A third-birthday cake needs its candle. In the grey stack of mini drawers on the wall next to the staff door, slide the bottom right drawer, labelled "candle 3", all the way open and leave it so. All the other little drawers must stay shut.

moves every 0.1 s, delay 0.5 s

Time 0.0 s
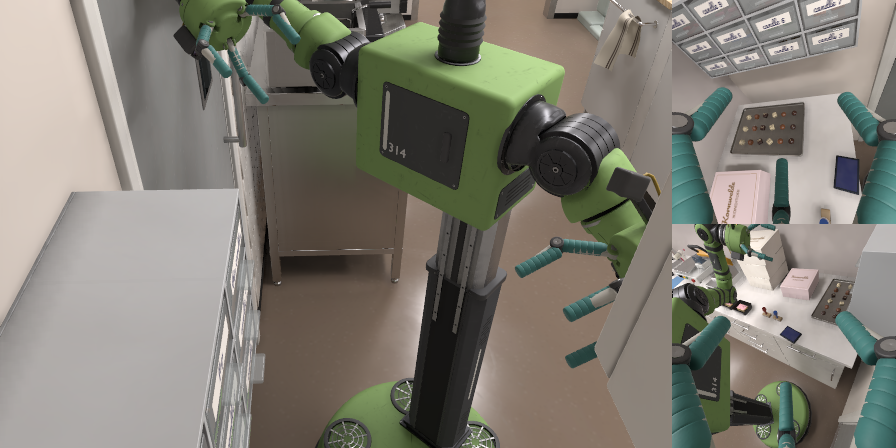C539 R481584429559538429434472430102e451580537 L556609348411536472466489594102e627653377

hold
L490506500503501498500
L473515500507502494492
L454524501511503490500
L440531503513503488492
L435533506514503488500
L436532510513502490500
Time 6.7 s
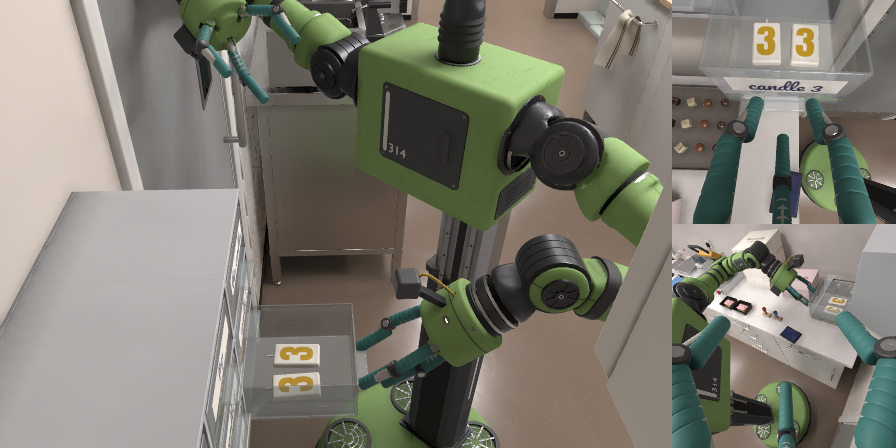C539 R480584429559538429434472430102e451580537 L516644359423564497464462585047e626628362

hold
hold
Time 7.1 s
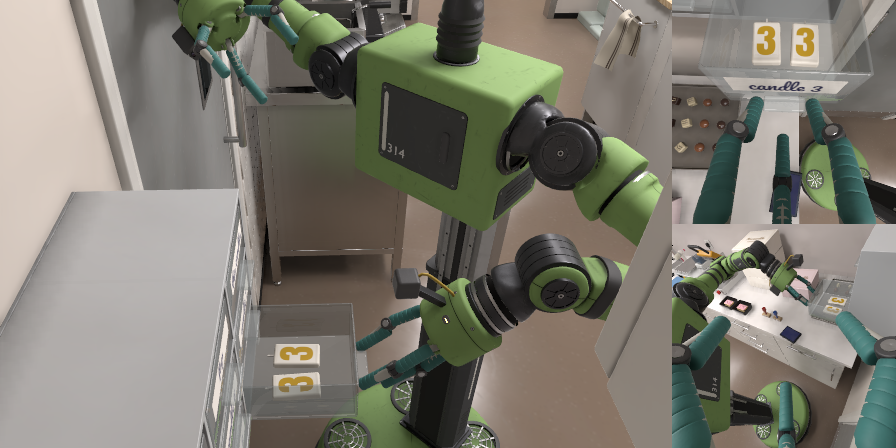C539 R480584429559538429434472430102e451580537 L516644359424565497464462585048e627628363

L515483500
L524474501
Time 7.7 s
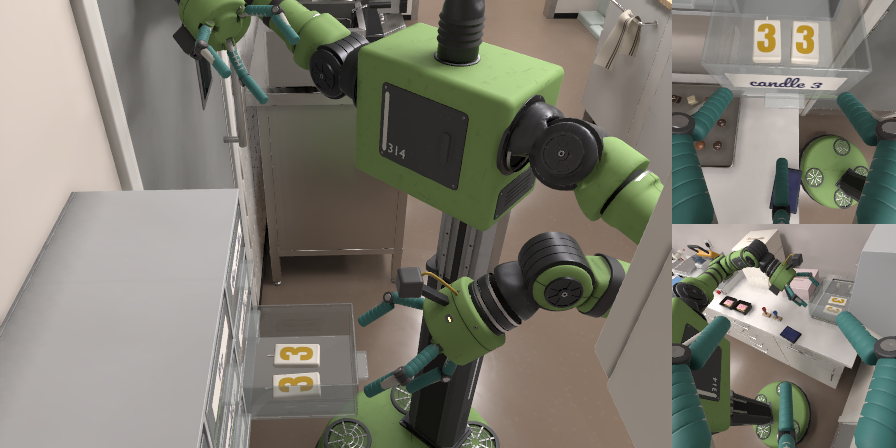C539 R480584429559538429434472430102e451580537 L517643359424565497464462585102e627627363

L518476499
hold
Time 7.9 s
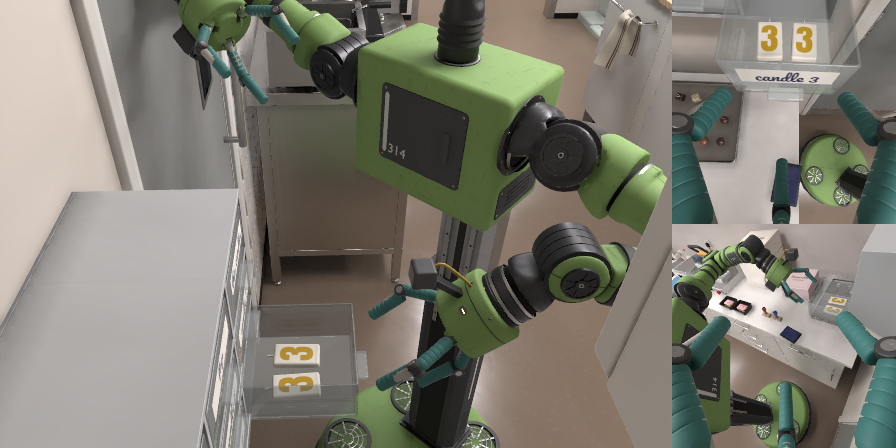C539 R480584429559538429434472430102e451580537 L521639359424565497464462585102e631621364

L505495499
L502499499
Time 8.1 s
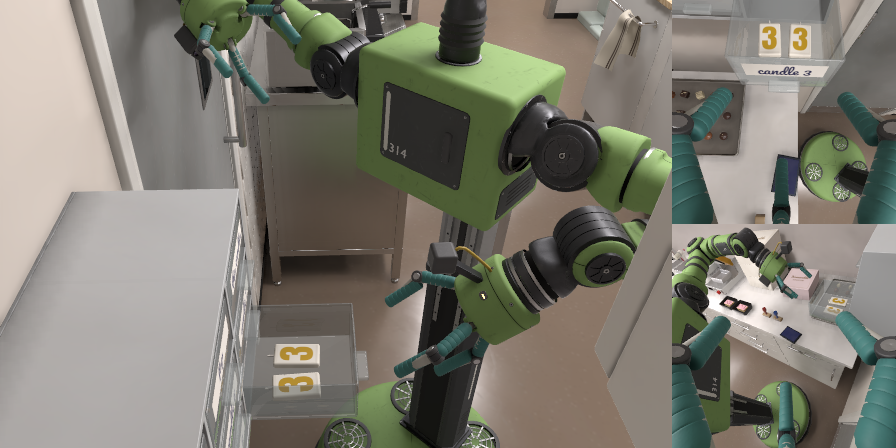C539 R481584429559538429434472430102e451580537 L525634360424565497464463586102e636607368

hold
hold
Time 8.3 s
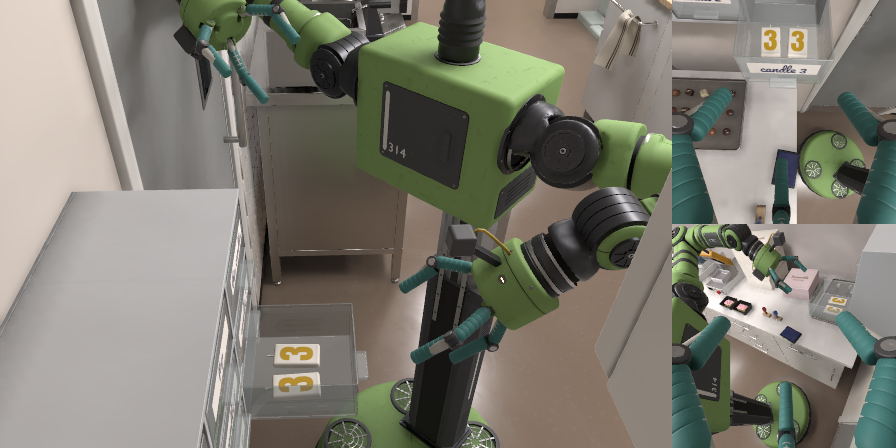C539 R480584429559538429434472430102e451580537 L529629360424565497464462585102e640595374

hold
hold
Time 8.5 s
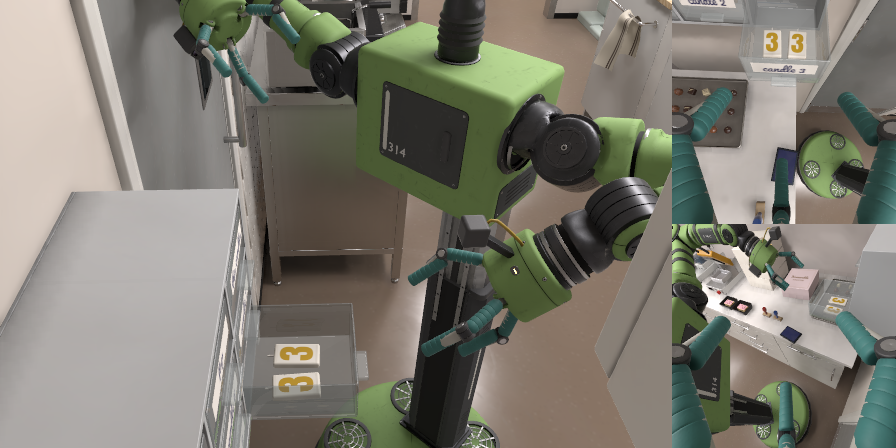C539 R481584429559538429434472430102e451580537 L531627360424565497464462585102e642592378

hold
hold
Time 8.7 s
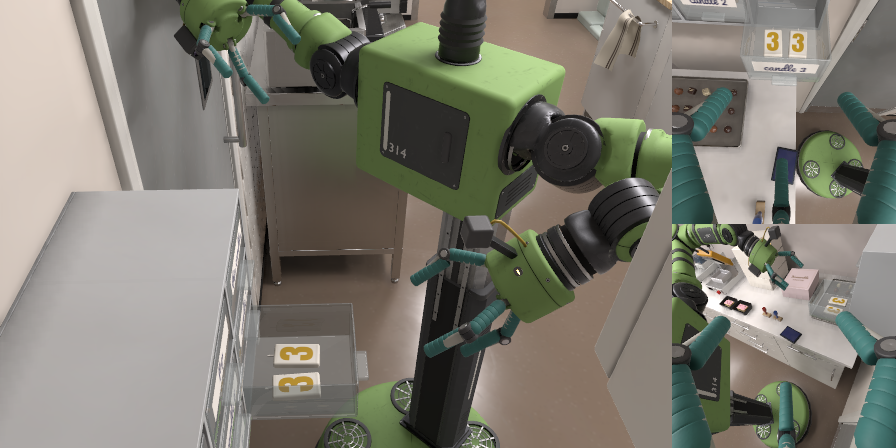C539 R481584429559538429434472430102e451580537 L531627360424564497464461585102e643591378

hold
hold
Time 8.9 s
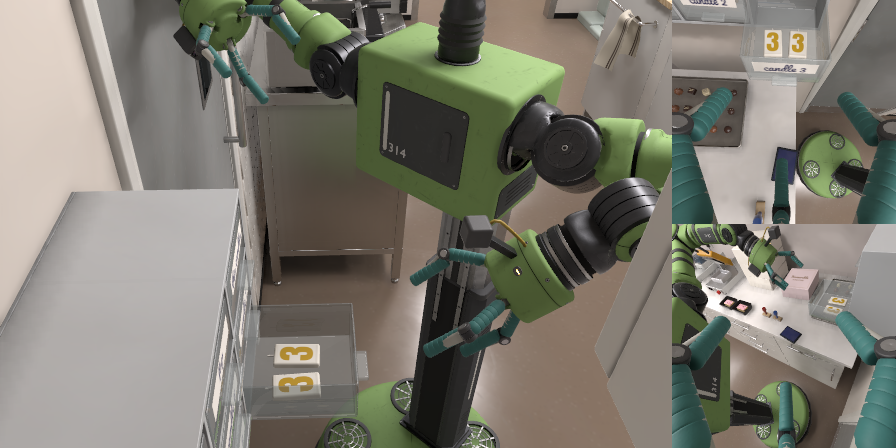C539 R481584429559538429434472430102e451580537 L531627360424565497464461585102e643591378

hold
hold
hold
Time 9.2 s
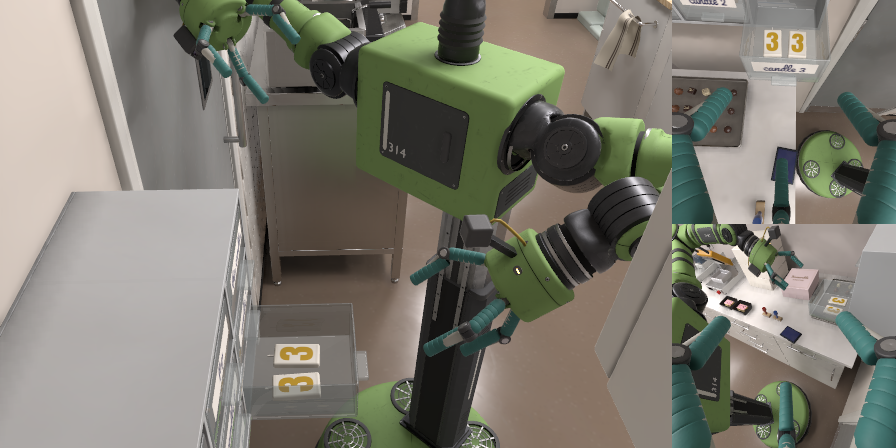C539 R481584429559538429434472430102e451580537 L531627360424565497464462585102e643591378

hold
hold
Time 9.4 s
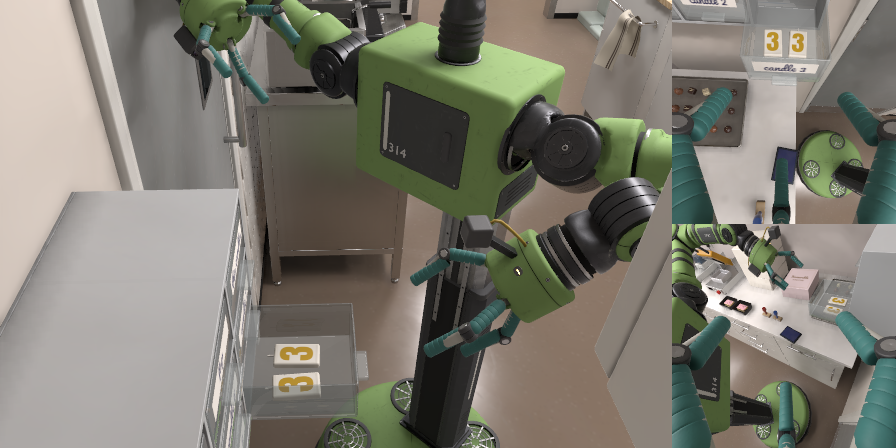C539 R481584429559538429434472430102e451580537 L531627360424565497464462585102e643591378

hold
hold
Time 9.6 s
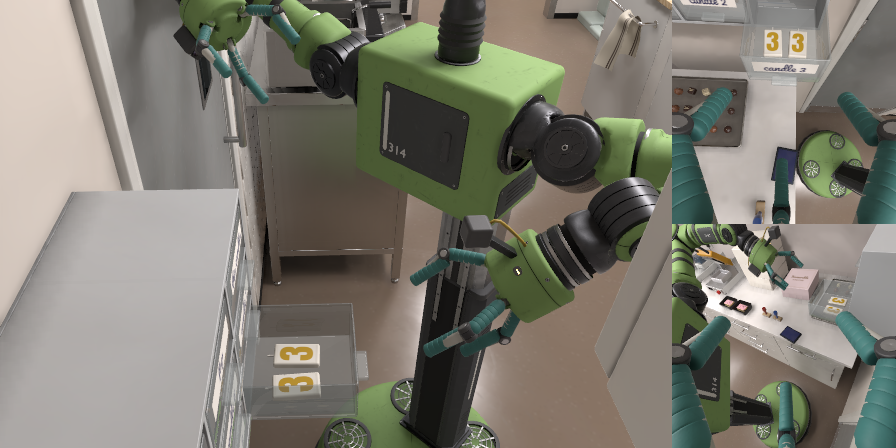C539 R481584429559538429434472430102e451580537 L531627360424565497464462585102e643591378

hold
hold
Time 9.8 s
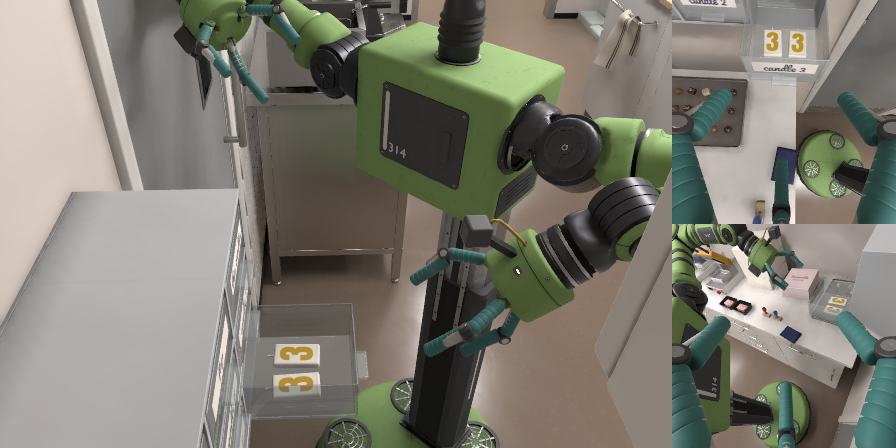C539 R481584429559538429434472430102e451580537 L531627360424565497464462585102e643591378

hold
hold
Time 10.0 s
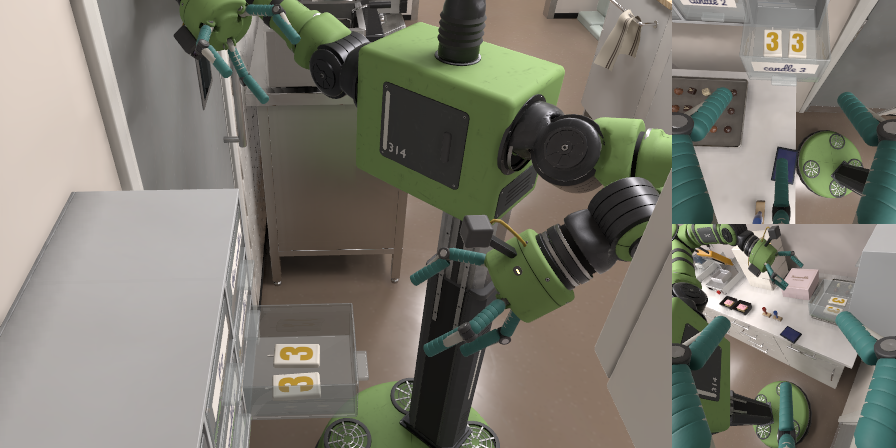C539 R481584429559538429434472430102e451580537 L531627360424565497464462585102e643591378

done
